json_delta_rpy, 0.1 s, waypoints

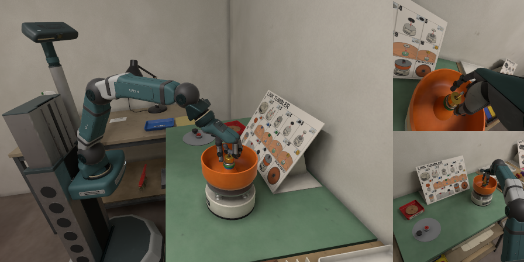R 634 -300 190, 7 9 -99, 78 -62 0, 11, tips -2 29 125, 31 66 126, 6 44 70. Camera 519 -873 575, 3 90 -44, 99 -7 -8

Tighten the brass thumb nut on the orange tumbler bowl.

{"arm": {"position": {"x": 0.3, "y": 0.0, "z": -0.1}, "rotation": {"roll": -0.2, "pitch": 0.0, "yaw": 0.3}, "grip": 0.00, "thumb": {"thumb_x": 6.0, "thumb_y": 12.0, "thumb_z": -1.0}, "index": {"index_x": -4.0, "index_y": -11.0, "index_z": -3.0}, "middle": {"middle_x": 0.0, "middle_y": 0.0, "middle_z": 0.1}}}
